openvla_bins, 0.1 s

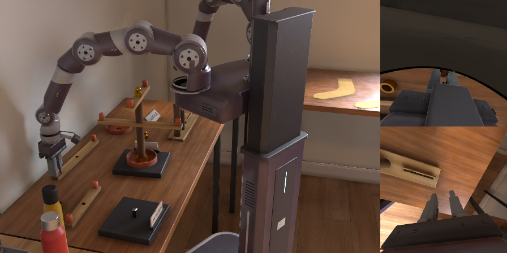R 29 -149 2060, 1 90 44, -23 -42 88, 30. L -472 157 1590, 0 90 44, 29 -42 86, 19. Base. Camera 856, -1 -90 -43

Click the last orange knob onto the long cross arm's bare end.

128 128 128 128 128 128 81 128 129 129 128 128 128 1 128 128 128
